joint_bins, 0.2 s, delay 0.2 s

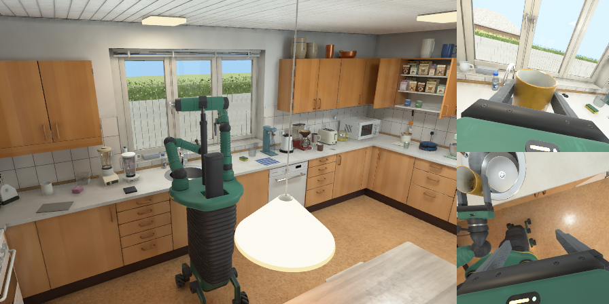R joints 25 4 5 64 0 112 -20, 377 -315 509, 0 0 -100, 0 -100 0, 110. L joints 7 49 72 111 38 -76 116, 598 -140 355, 97 -18 -14, -18 -98 0, 78. Torso joints 678. Base. Camera -1959 797 1161, 85 -43 -30, -45 -89 -1

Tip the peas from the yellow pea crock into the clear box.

123 127 122 131 129 126 127 255 128 129 128 129 127 127 128 153 128 128 128 128
